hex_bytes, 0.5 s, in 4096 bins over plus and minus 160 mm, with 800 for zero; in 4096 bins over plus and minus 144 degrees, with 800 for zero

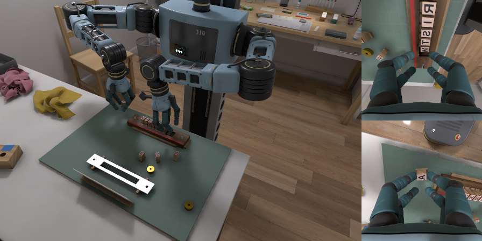R -216 595 753, 0 100 0, 97 0 -25, 16, tips 18 -16 131, 19 16 131, -19 15 131, -19 -15 131. L -22 581 628, 21 97 -12, 44 2 90, 26, tips 19 21 132, 19 -21 132, -19 -20 131, -19 20 131. Base. Camera 659, 2 66 75, 100 -4 0

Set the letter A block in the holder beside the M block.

647D336DB851832635FF28038087F28007F17F78008008008008008004E738A8A77C2882694C778007F27F38008008008008008008007F4801800800800
